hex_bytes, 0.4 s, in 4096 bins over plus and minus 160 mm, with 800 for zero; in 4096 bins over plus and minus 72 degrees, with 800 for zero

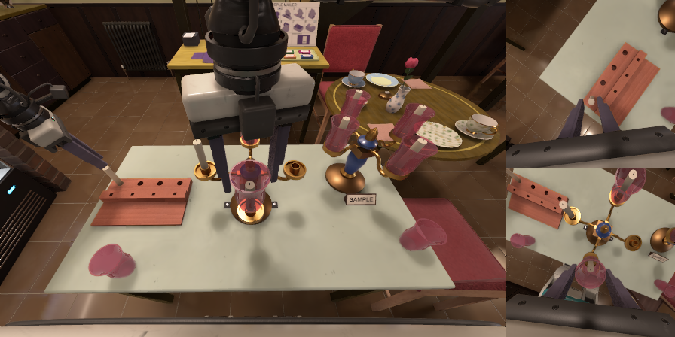R -5 246 186, 0 100 0, 96 0 26, 68. L -468 410 374, 15 98 15, 71 0 -71, 32. Base. Head 0 50. Camera 551, 0 77 64, 100 0 0

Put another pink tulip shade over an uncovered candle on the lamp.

7FF80195E8008008007EB800800800800800800C07800800800800800
